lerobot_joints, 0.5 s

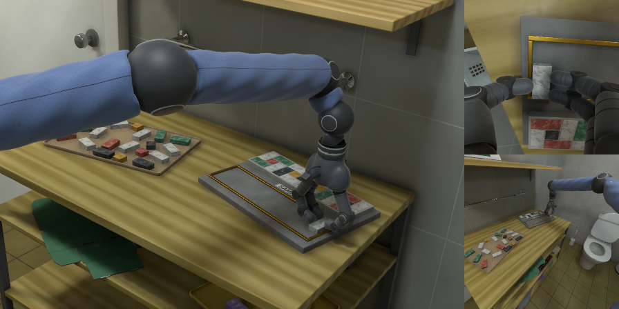R joints 112 41 -139 53 -72 33 19, 917 -675 31, 0 0 -100, 17 99 0, 21, tips 0 -23 159, 15 21 160, -15 21 160. Torso joints 540. Base. Camera -149 -1284 793, 69 57 -44, 66 -75 5
{"j1.pos": 112.5, "j2.pos": 41.3, "j3.pos": -138.8, "j4.pos": 52.7, "j5.pos": -72.4, "j6.pos": 33.2, "j7.pos": 19.4, "grip.pos": 14, "thumb_x.pos": 0.0, "thumb_y.pos": -23.3, "thumb_z.pos": 158.7, "index_x.pos": 15.2, "index_y.pos": 20.7, "index_z.pos": 160.1, "middle_x.pos": -15.2, "middle_y.pos": 20.7, "middle_z.pos": 160.2, "t1.pos": 539.6, "forward.pos": 0.0, "left.pos": 0.0, "turn_left.pos": 0.0}

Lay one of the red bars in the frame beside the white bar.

{"j1.pos": 113.0, "j2.pos": 41.2, "j3.pos": -138.9, "j4.pos": 52.6, "j5.pos": -72.9, "j6.pos": 33.4, "j7.pos": 19.1, "grip.pos": 17, "thumb_x.pos": 0.0, "thumb_y.pos": -25.4, "thumb_z.pos": 158.6, "index_x.pos": 15.2, "index_y.pos": 23.3, "index_z.pos": 160.2, "middle_x.pos": -15.2, "middle_y.pos": 23.3, "middle_z.pos": 160.2, "t1.pos": 539.6, "forward.pos": 0.1, "left.pos": 0.1, "turn_left.pos": 0.0}
